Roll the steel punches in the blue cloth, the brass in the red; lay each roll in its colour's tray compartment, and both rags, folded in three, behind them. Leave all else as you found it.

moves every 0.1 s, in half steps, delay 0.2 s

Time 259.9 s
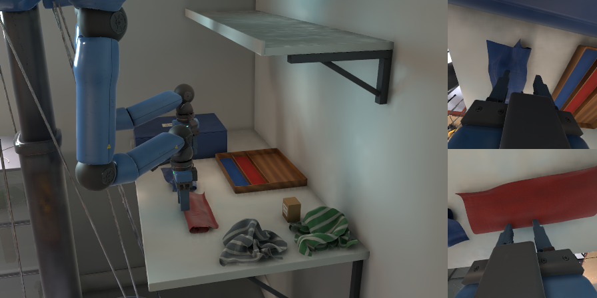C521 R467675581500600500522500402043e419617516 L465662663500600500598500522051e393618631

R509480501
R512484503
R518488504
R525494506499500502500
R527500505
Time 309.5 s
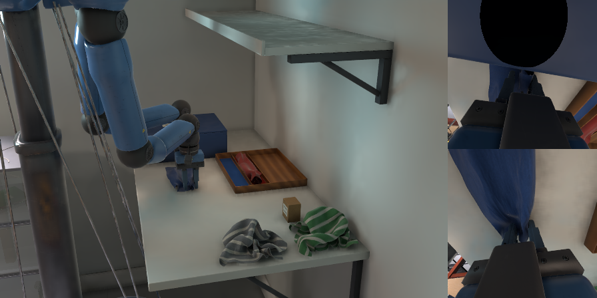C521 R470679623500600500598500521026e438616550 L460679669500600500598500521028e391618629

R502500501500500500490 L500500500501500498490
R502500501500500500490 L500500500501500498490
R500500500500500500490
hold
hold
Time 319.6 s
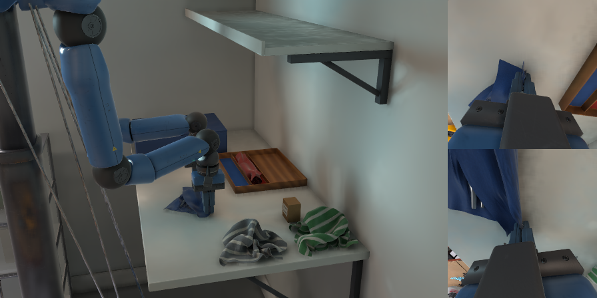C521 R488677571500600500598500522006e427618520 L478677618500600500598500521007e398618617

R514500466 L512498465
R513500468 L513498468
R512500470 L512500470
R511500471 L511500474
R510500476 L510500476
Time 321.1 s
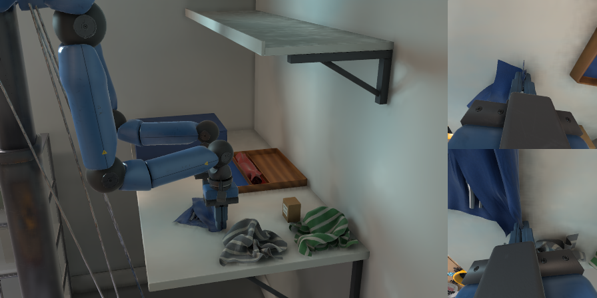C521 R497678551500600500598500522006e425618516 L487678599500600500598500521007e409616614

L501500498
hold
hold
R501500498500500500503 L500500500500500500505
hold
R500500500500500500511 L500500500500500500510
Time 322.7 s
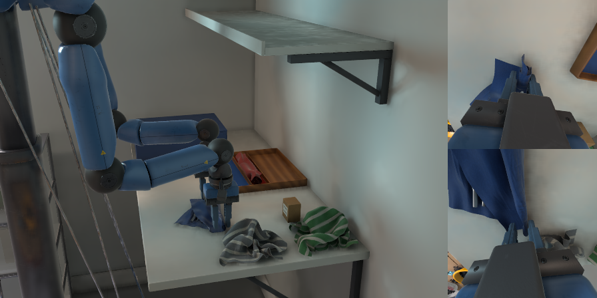C521 R496674550500600500598500521026e424618516 L486674598500600500598500521026e407616614

R482456496 L480456502
R483456497 L482456503
R485462498 L485462502
R489472498 L489472503
R494484499 L494482501
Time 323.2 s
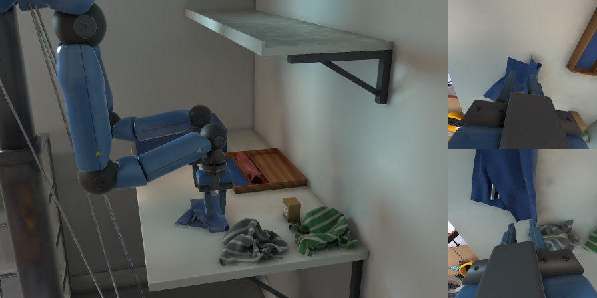C521 R491662549500600500598500522030e420618514 L480662599500600500598500521030e403617615

R498492499
hold
L500500500
hold
hold
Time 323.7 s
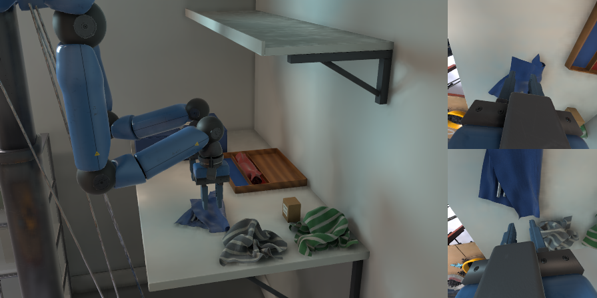C521 R490660549500600500598500521030e420618514 L480660599500600500598500521030e403617615

L498500499
R498500499
L499500497
hold
hold
R500512500 L496512500
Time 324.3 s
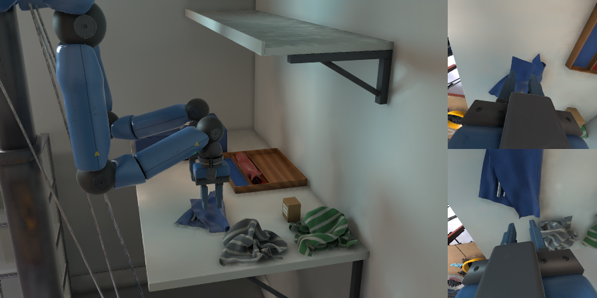C521 R490660549500600500598500521030e420618514 L479660599500600500598500521030e403617615

R501526498 L492526502
R501534498501500498500 L487538501501500498500
R498538499 L486542500
R498542499 L485544498499500497500
R499542497499500497500 L487544499
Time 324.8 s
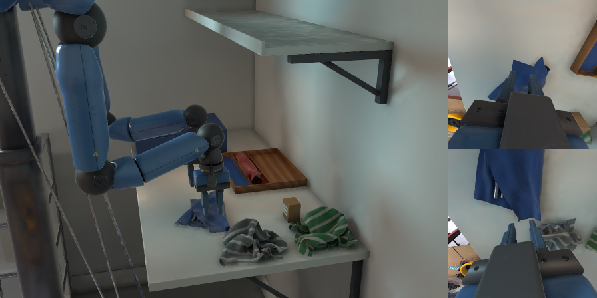C521 R490667548501600500598499521030e419618513 L477667599500600500598499521030e399618615

R501538498 L488540500501500498500
R500534500501500498500 L493532500
R500528500 L494526501
R498524499 L497520501
R500518500 L500516500
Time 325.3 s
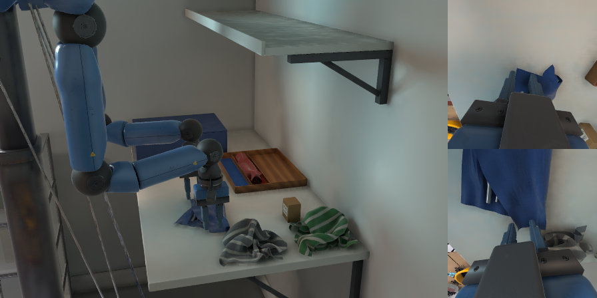C521 R490677548502600500598498521030e417618513 L474677599502600500598498521030e395618616

R500514500 L500510500
L500506500
hold
hold
R503506499499500502494 L502506501500500500495
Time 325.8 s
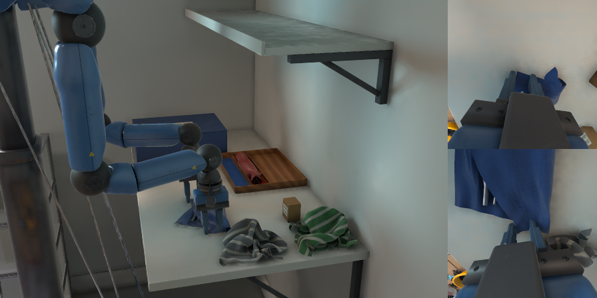C521 R490679548503600501598497521030e417618513 L474679598503600500598497521030e395618616

R504506500499500502490 L506506501500500500490
R506506501 L508506503
R508506503499500502490 L508506503499500502493
R507506500499500502490 L506506501
R506506499499500502490 L505506503501500503496
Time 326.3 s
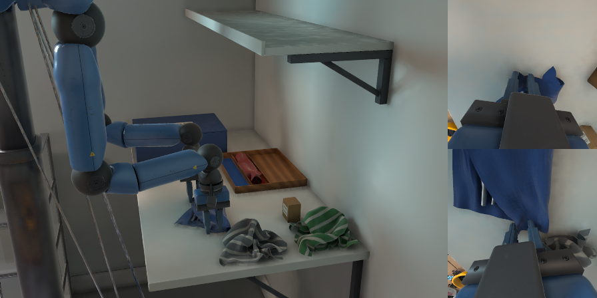C521 R492679549503600501598497521015e418618513 L476679599503600500598497521013e396618616

R504508500 L507506504
R506508501499500502497 L505506503502500501497
R506508501 L508506503
R506508501 L508506503499500502504
R506508501500500500495 L506506501499500502495
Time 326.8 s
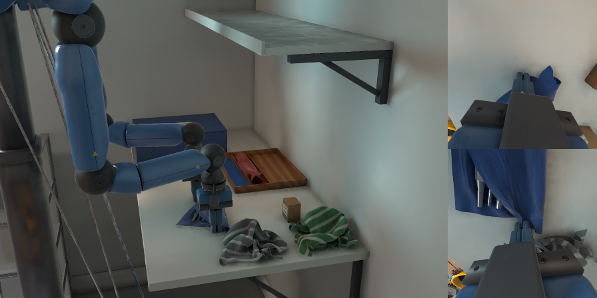C521 R493679549502600501598498521005e420618514 L477679599503600500598497521003e398618616

hold
R501508498
hold
hold
hold
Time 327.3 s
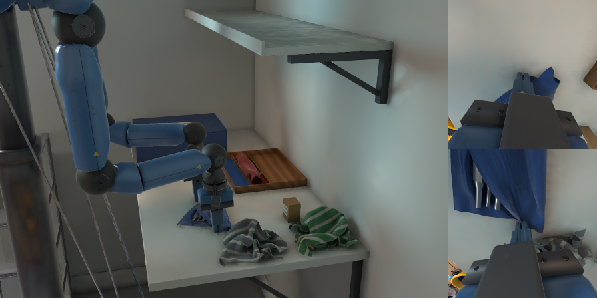C521 R494679549503600501598497521001e420618514 L478679599503600500598497521002e398618615

hold
hold
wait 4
R503500499 L502498501
R503490499499500502500 L502488501
R504480500499500502500 L504478500
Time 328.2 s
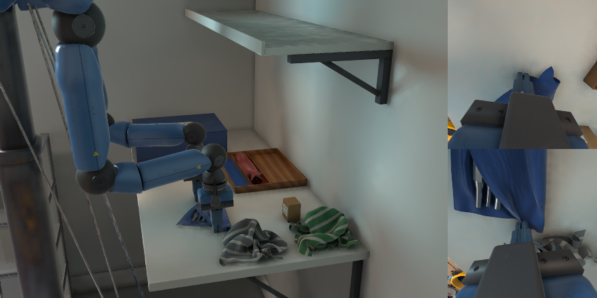C521 R494679549503600501598497521001e420618514 L478679599503600500598498521002e398618615

R505476503499500502500 L506472499501500503500
R507476504 L509470501
R511474505499500502500 L513470501
R518474504 L522468502499500502500
R521478504501500503500 L526470504
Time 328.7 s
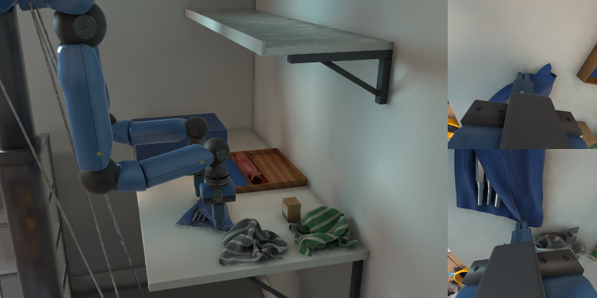C521 R496673550501600500598499521001e423618515 L480672599501600500598499521002e401617615

R518482504 L523476505
R516486505 L518482502
R508492503 L509488501
hold
hold
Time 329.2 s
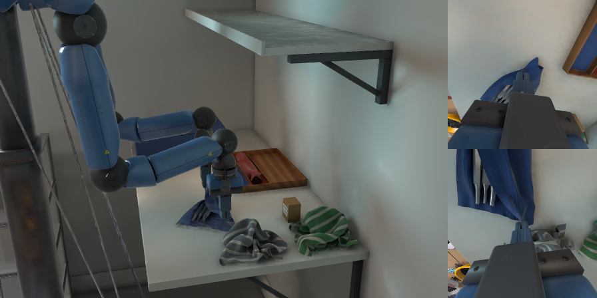C521 R500669551500600500598500521001e428618517 L485666600500600500598500521002e407616614

hold
R506498501499500502500 L513496501499500502500
R517496503 L526490504500500504500
R523496505498500503500 L535484505500500504500
R526498504500500504500 L539484506500500504500
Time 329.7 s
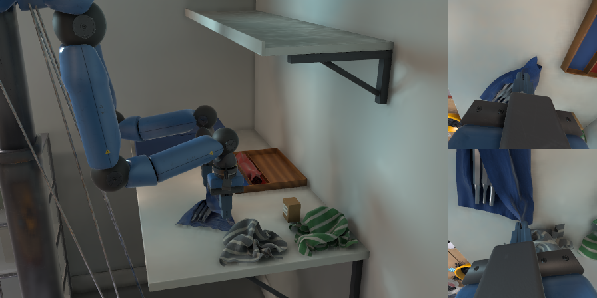C521 R501668551499600500598501521001e430618518 L487665601500600499598500521002e410616614

R527496505500500504500 L542486508500500504500
R525496506499500506500 L541490509500500504500
R525502506 L542498508498500503500
R527506505500500504500 L543508506498500503500
R527512505499500506500 L545516507499500506500
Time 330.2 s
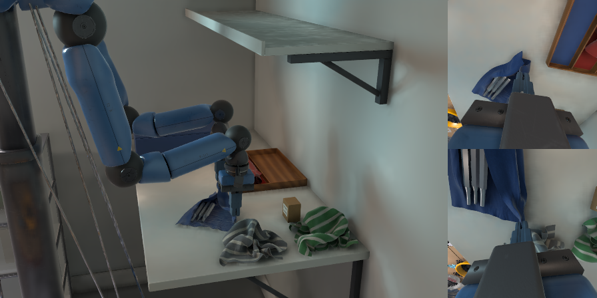C521 R508667553495600499598505521001e439616522 L498662603495600499598505521002e423611613

R526516504499500506500 L545520507499500506500
R524518503500500504500 L542524505500500504500
R521518504500500504500 L539526506500500504500
R517518503498500503500 L535528505
R515518502498500503500 L530530505499500502500
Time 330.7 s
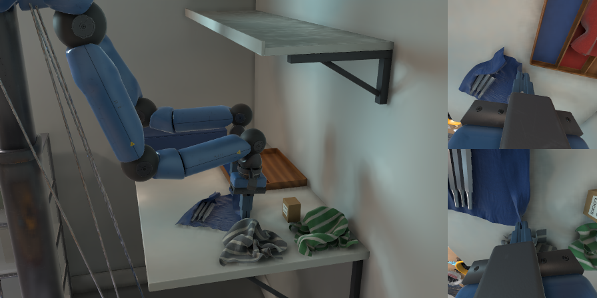C521 R516672554489599498597511521001e448613525 L511668604489599498597511521002e438604613

R512520503 L528534504499500502500
R512520503501500503500 L526532504499500502500
R512516500 L521526504499500502500
R511510502 L518518502
R508504503 L513508501
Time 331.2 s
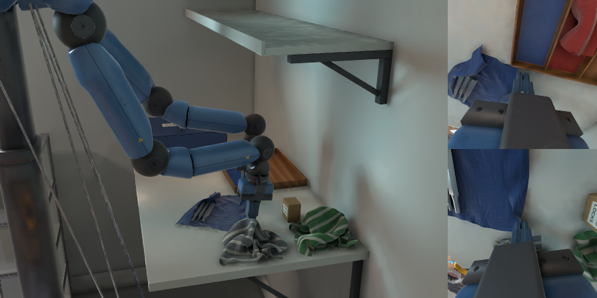C521 R519677555487599497597514521001e453611527 L518676606487599497597514521002e450595613

R508500503499500497510 L508502503501500498510
R506500501500500496508 L506498501500500496508
R505500503500500496518 L506498501501500494518
R503498502501500494500 L504500500503500492500
R502496504503500492510 L503498499503500492511
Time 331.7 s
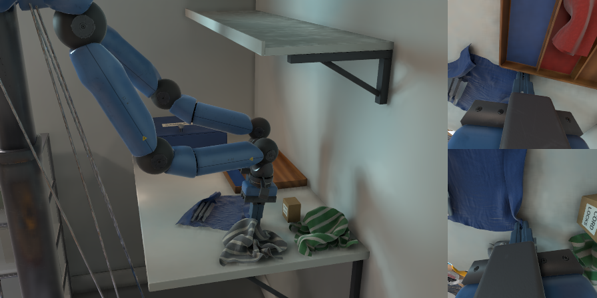C521 R522678555489599497597512521011e454611528 L521678606489599497597512521007e453592613

R499490502503500492500 L498490499503500492500
R494480501501500491500 L494478499501500491500
R490468501501500491500 L489468498500500493500
R490460501503500492500 L487460499501500494503
R490462501 L487462499503500495500
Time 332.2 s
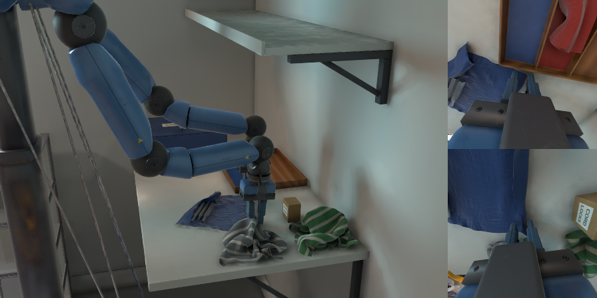C521 R521674556497600499598503521021e449613526 L521674606497600499598503521021e444600613

R493470500499500497503 L489470498502500497500
R496484500 L497484498
hold
hold
hold
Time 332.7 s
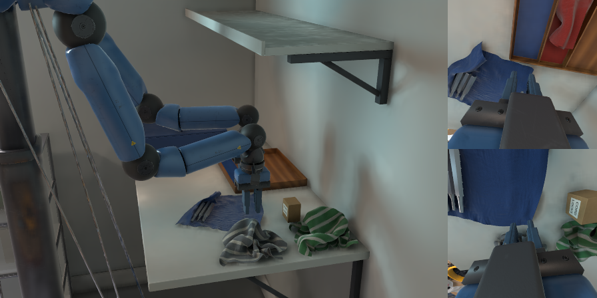C521 R519667556500600499598500521024e446614525 L519667605500600500598500521024e439603613

hold
hold
R475494503 L479494503
R449488506 L458490507500500500503
R430486510 L443486509
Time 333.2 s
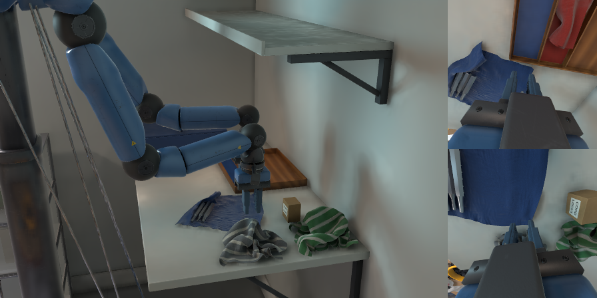C521 R516667556500600499598501521024e444614525 L516667606500600500598500521024e438604613

R416484513501500498503 L434482511
R409482514 L429482512
R409482514502500501504 L427484511500500500503
R414484512 L430486510
R422486512 L437486510
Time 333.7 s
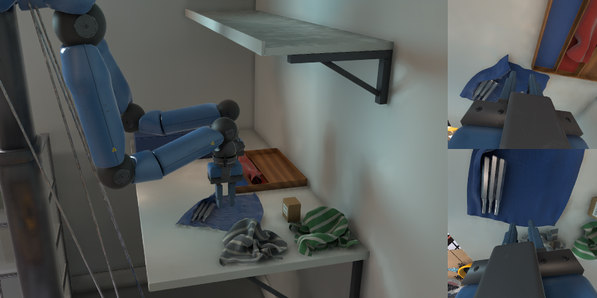C521 R493662560500600500598500521028e428618519 L497662609500600500598500521029e420613615

R435490509 L448488508
R451492507 L461492506
R473496505 L479496503
hold
hold
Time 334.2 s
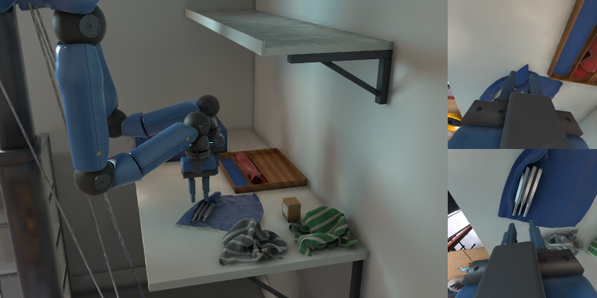C521 R480660562500600500598500521028e419618513 L487660611500600500598500521029e408616616

hold
hold
hold
R488508500500508500500 L502508501500500500504
R481518500500520500500 L504516500500500500507
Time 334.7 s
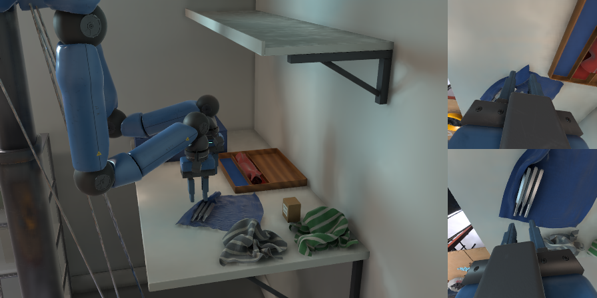C521 R480660562500600500598500521028e419618513 L487660611500600500598500521029e409616616

R474526500500528500500 L507522500
R471528501500532500497 L508526498500500500505
R469530500500532500500 L507528500
R469530500500532500500 L507528500498500499503
R469532500500530500500 L507528500
